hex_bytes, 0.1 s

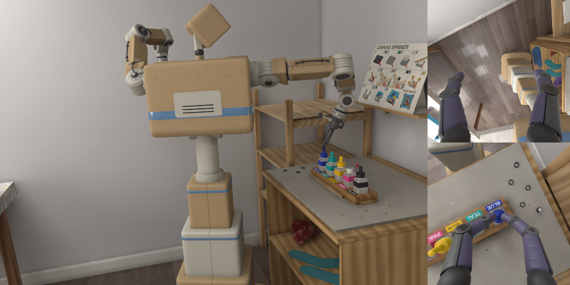R 486 507 1805, -40 91 13, 31 0 95, 8, tips 0 -13 146, 0 12 147. L -283 228 2146, 0 100 0, 99 0 -14, 126, tips 0 75 146, 0 -74 147. Base. Camera 679, -2 24 97, 100 8 0

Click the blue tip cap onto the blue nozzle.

8088067FD7FD732800FFF8008318008007E5800800800800800800800000800800800800800800800800800
